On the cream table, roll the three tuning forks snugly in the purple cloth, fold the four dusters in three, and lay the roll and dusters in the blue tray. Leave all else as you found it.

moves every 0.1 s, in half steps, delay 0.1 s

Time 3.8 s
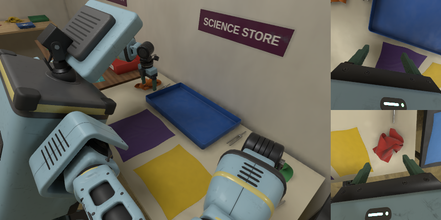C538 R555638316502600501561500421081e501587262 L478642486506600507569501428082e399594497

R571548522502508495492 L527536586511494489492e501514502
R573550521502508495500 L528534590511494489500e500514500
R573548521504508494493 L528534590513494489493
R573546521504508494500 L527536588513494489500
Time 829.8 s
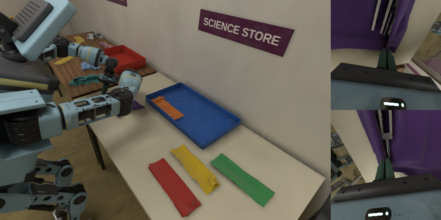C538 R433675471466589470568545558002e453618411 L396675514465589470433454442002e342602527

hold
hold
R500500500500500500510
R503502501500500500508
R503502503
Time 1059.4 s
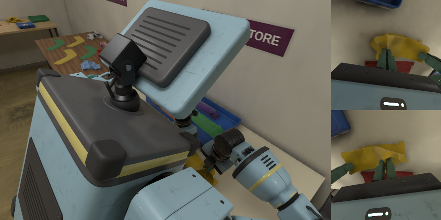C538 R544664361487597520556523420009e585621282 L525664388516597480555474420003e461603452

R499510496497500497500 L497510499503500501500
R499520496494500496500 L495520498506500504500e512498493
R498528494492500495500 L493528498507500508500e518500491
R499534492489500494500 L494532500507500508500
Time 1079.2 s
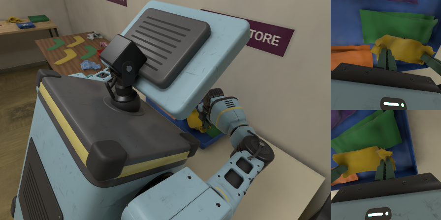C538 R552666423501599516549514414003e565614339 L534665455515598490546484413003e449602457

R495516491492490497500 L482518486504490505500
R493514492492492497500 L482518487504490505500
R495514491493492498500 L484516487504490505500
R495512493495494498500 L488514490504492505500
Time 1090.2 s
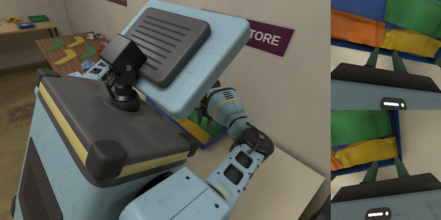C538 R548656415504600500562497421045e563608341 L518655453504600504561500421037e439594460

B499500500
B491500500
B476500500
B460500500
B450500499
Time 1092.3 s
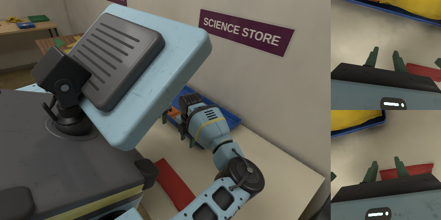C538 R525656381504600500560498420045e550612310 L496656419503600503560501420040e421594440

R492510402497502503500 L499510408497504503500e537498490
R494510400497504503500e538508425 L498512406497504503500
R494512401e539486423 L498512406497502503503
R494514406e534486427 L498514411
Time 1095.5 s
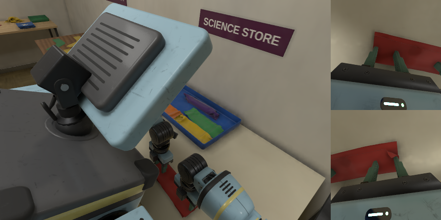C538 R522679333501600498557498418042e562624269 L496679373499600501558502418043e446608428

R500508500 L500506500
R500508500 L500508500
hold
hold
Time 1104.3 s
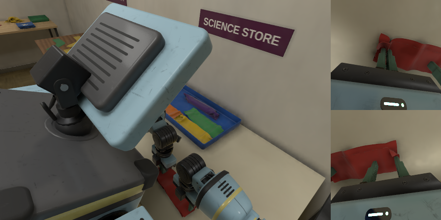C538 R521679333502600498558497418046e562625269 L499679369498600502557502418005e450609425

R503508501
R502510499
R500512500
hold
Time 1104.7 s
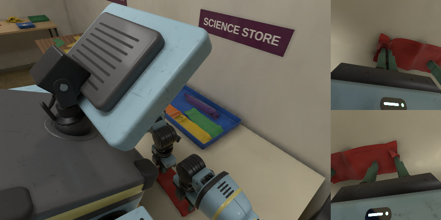C538 R521679333502600498558497418046e561625269 L499679369498600502557502418005e450609425

R502510499
R502508499
hold
hold
hold
R502508499501500502500
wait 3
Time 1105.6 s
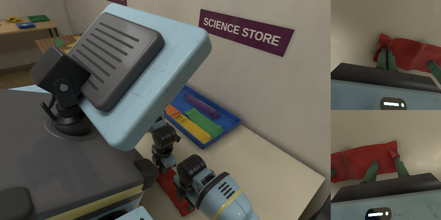C538 R521679333501600499558498418046e561625269 L499679369499600502557502418005e450609425

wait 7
R500508500500500500495
R499508503
R498508505500500500494
R498510505
R496508506
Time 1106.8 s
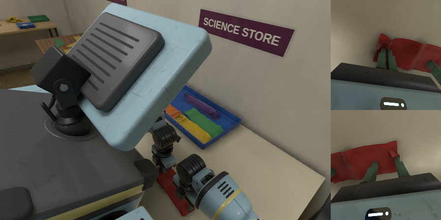C538 R521679334502600499558498418040e561625270 L499679369498600502557502418005e450609425

R495508504500500500494
R495508504
R497508503501500502494
R496508506
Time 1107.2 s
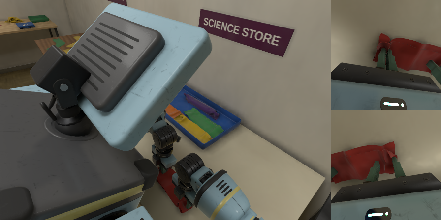C538 R520679334502600499558498418029e561625271 L499679369498600502557502418005e450609425

R496508506500500500494
R496510506
R497508503500500500494
R495508504
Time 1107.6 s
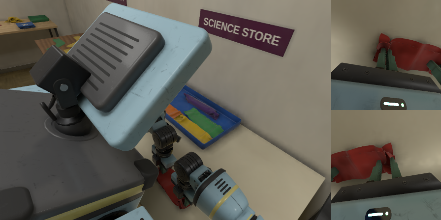C538 R519679335502600499558498418018e561626272 L499679369498600502557502418005e450609425

R496508506499500503494
R496508506
R498510505501500502496
R498508505
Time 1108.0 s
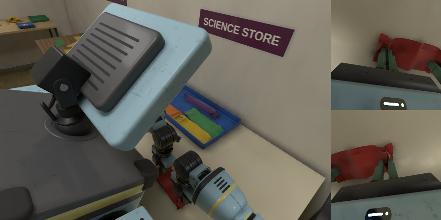C538 R519679337502600498558498418009e560626274 L499679369498600502557502418005e450609425

R495508504500500500497
hold
R498508501500500500497
hold
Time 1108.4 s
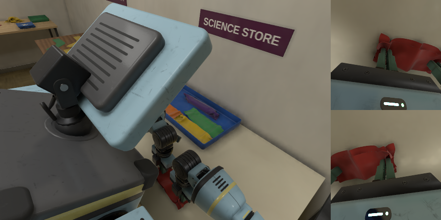C538 R518679337502600499558498418002e560626275 L499679369498600502557502418005e450609425

hold
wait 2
R501502502501500504504 L500502500497498497500
R501496502505500507500 L499494498494498496500
R501488502507500508500 L499488496492500495500
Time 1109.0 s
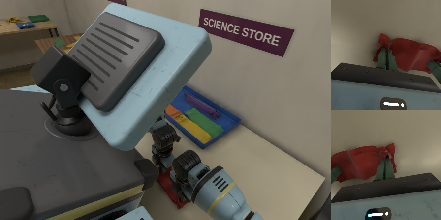C538 R518679337501600500558499418002e560626273 L499679369500600501558501418004e449609426

R501482502509502507500 L499482496489500494500
R501478504509502507500 L497480497489500494500
R501480504509500507500 L497480497491500493500
R501482504507500506500 L499484496492500495500
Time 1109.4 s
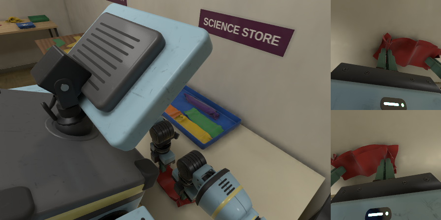C538 R518675338495600506557508418002e561625269 L498675368504600494557492418004e445608429

R501488502506500504500 L499488498492498497500
hold
R500498500 L500498500499500498500
hold
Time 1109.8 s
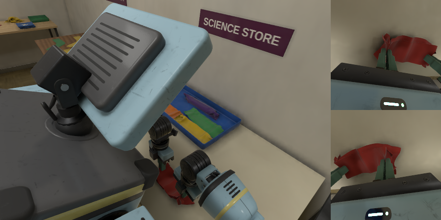C538 R519673338493599510557512419002e562624267 L498673368507599490558488419004e443608430

hold
R501494502501500502500 L502494499497500499500
R501486502503500503500 L502488499497500497500
R503480503505500502500 L504482500496500495500
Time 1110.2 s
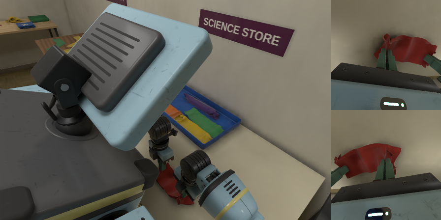C538 R519672339492599510557513419002e562624267 L498672368508599489557486419004e442608430

R503478503507500502500 L504478500493500494500
R501476504508500503500 L504476500493500494500
R501476504508500503500 L504478499494500496500
R501480502505498502500 L504482499496500495500
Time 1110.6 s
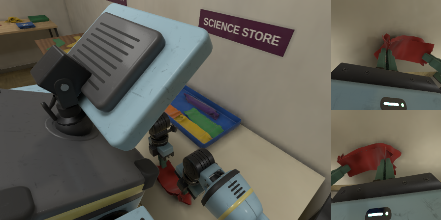C538 R519667339490598515556518419002e563622265 L499667368512598485556481420004e440607432

R501486502 L504486499
R501492502503500501500 L503492501497500499500
hold
L500500500
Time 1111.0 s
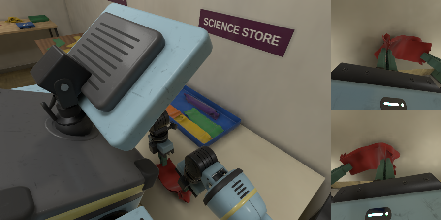C538 R519664340489598518557521420002e563621264 L500664368514598483556478420004e439606432

hold
R500500500 L500498500
R501486504 L500486504499500498500
R502472510502500499500 L501472508498500494500
R505464518504498500500 L503462514498498494500e485476510
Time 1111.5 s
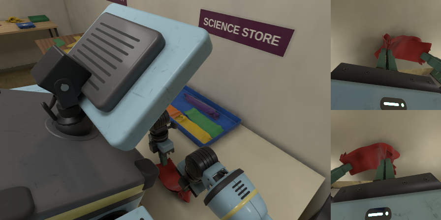C538 R520662340489598518557521420002e563620265 L500662368514597483556477420004e437605433

R508462521504498500500 L506462517498498494500
R510466522504498500500 L509466518
R512472525 L513472523499498498500
R520478531502498499500 L520476529499498498500
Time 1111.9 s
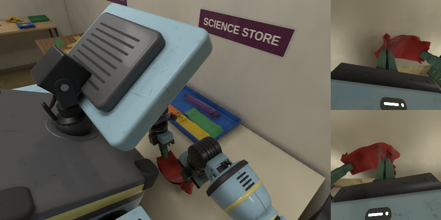C538 R521655345489597521558523422002e564617268 L501655372518597482556475421004e435601435

R524478536501498497500e503480525 L524480534501498497500
R527482537 L527482537
R529484536 L527484537
R525488531502498499500 L525488531
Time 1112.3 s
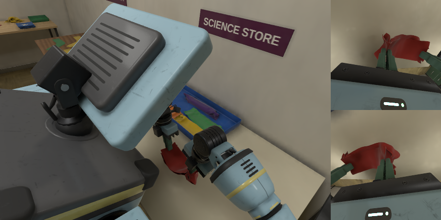C538 R527651352490597521559523422002e564614274 L506650380519597482556474421004e434599435

R521492526 L520492524501498497500
R512496515 L512496515
hold
hold
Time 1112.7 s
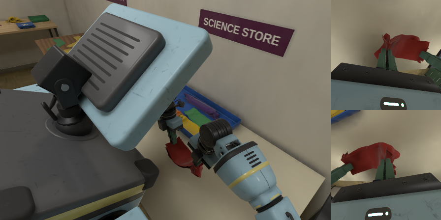C538 R530649357490597522559523423002e564613276 L510649384520596483557474422004e434598435

hold
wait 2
B501501500
B502504500
B504508500
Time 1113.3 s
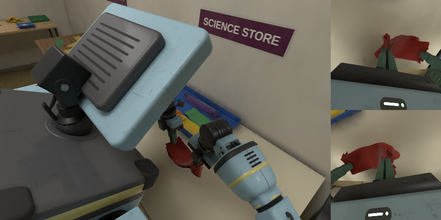C538 R530649357490597522559524423002e564613276 L509649385520596483557474422004e434598436

B506513500
B508518501
B510521501
B512525501
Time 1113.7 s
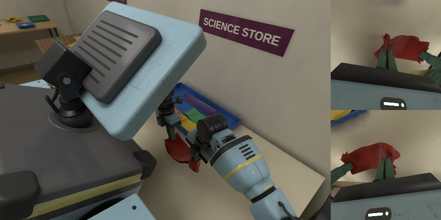C538 R528649365490597522559524423002e562613284 L507649392520596483557474422004e432598443

B513528500
B514531500
B516533501
B517535501
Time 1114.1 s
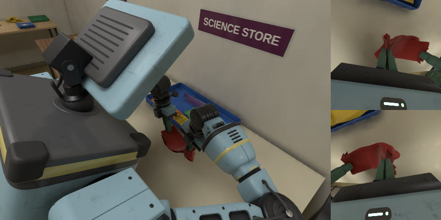C538 R523649381490597522560524423002e558613298 L503649408520596483557474422004e428599457

B517537501
B518538501
B518538501
B518538501
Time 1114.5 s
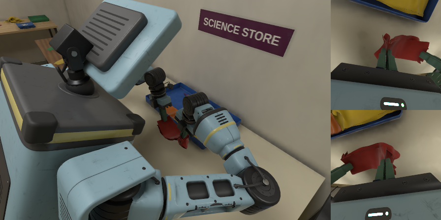C538 R519649396490597522560523423002e553613316 L498649424520596483557474422004e423598475

B517538501
B517537501
B516535501
R500500500 B515532501
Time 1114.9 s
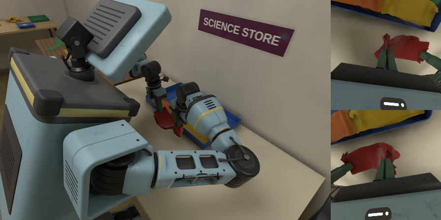C538 R514649414490597522560523424002e549613333 L493649441520596483557474422004e417599491

B514529501
B513526500
B511523500
B509520500
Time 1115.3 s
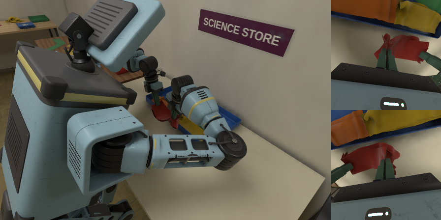C538 R510649426490597522560523424002e545613345 L490649453520596483557474422004e414599504

B507516501
B505511501
B503507500
L501500497
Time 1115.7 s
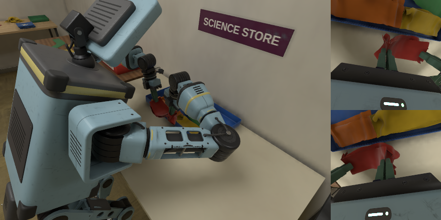C538 R509649432490597521560523424002e544613351 L488649459520596483558474423004e412599509

hold
hold
hold
hold
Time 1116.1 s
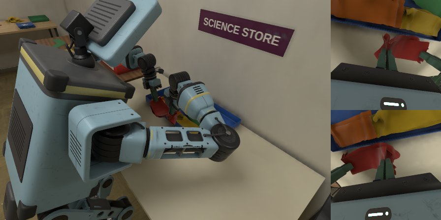C538 R509649432490597522560524424002e544613351 L488649459520596483558474422004e412599509

R501500504 L501500504
R510500515 L510500515
R520500529501500497500 L520500529501500497500
R527500543503500497500 L528500541
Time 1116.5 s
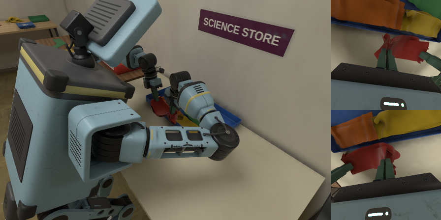C538 R511649435490597522560523424002e543613353 L490649462521596483557474422004e412599509

R532500550503500497500 L534500549501498497500
R537500557503498497500 L539502556503498497500
R538502560503498497500 L540502560
R538502560503500497500 L540502560503500497500e511496496
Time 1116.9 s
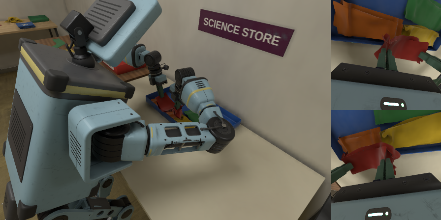C538 R518649447492597523561523425002e541613361 L498649474522596485558474422004e413600509

R540500560505500496500 L540502560502500495500e513496495
R542502565505500496500 L542502565502500495500e516500492
R544506571502500495500 L544506571503500497500e522504490
R546510575502500495500 L547510572505498496500e527504487
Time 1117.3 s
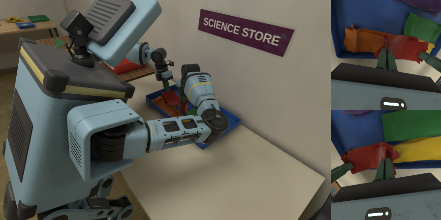C538 R527650461494597525562523425002e538611372 L506650487525596486557474422004e417599507

R542514572505500496500 L545514573505498496500e528508485
R538512560505500496500 L539512562504500494500e526506484
R531520546504502494500 L531520546504500494500e521510488
R519530527500502494500 L519528527506498498500
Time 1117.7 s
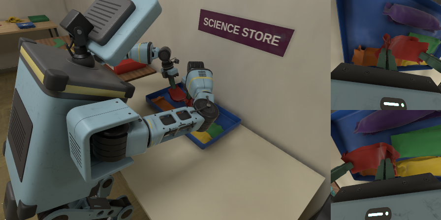C538 R535653474497596527562523425002e532609383 L515653501528595488556474421004e423601504

R511538513498500494500 L511538513505498502500
R508538505496500495500 L507538506506500504500
R504540500496502495500 L503538503506500504500
R502526499 L503524501
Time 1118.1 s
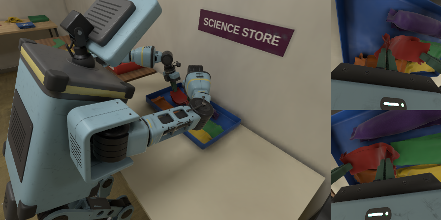C538 R537662475500597524563519424002e529612386 L516662502525597492557479421004e426604502

hold
hold
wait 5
R500504500497500499500 L499506503501498502500
R500512500495500498500 L497512503503498503500
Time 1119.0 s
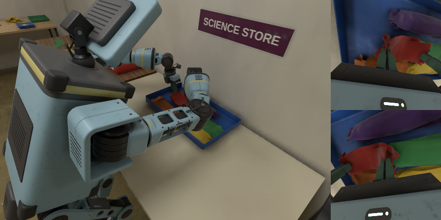C538 R538663475501597524563518424002e529613386 L516663503525597493557479421004e426605501

R500520500492500495500 L497520503507498506500
R500524500491502493500 L498522505509498507500
R501524502488502492500 L498524505512498508500
R502526499488504490500 L498526505514498509500
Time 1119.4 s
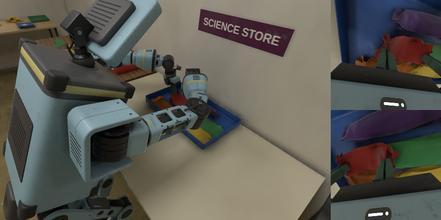C538 R538667475505598518562511423002e526613390 L516667503521598498559486421004e428606500

R500526500487502488500 L497528503515498511500
R503526497488502490500 L497526503512496510500
R503524497491502493500 L499524503509498507500
R499522498 L498522501
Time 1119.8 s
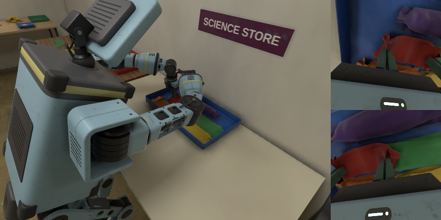C538 R538673475513599508561499421002e521614394 L515673504513599509561499421004e432607496

R497516499e497500503 L497516499503500501500
R499512498499500498500e499498503 L497512499
R500506500
hold
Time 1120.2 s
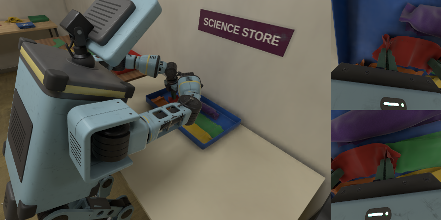C538 R538676475514599508561497421002e521614395 L515676504512599510561501421004e432608496

hold
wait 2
R500502500 L500502500
R500504500
hold
